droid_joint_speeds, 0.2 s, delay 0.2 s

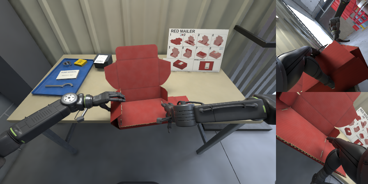R joints 86 50 -111 134 36 -75 96, 417 -138 834, -5 0 -100, 100 1 -5, 81, tips 12 -31 89, 22 119 84, 4 125 90, -15 122 82, -26 104 71. L joints 33 55 -51 102 141 -41 -87, 468 106 876, 14 -68 -72, -16 70 -70, 81, tips 13 10 103, 18 -89 104, 3 -90 106, -10 -91 102, -24 -88 86. Torso joints 667. Base. Head 0 47. Camera 132 1 1337, 68 0 -73, 0 -100 0

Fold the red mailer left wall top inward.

[0.00, 0.00, 0.00, 0.00, 0.01, 0.00, 0.00, 0.00, 0.000, 0.000, 0.000, 0.000, 0.000, 0.000, 0.000, 0.008, -0.005, 0.000, 0.000, 0.000, 0.000, 0.000, 0.000, 0.00, 0.00, 0.00, 0.00, 0.00, 0.00, 0.00, 0.00, -0.005, -0.003, 0.001, 0.000, 0.000, 0.000, 0.000, 0.000, 0.000, 0.000, 0.000, 0.000, 0.000, 0.000, 0.000, 0.000, 0.000, 0.000, 0.00, 0.00, 0.00]
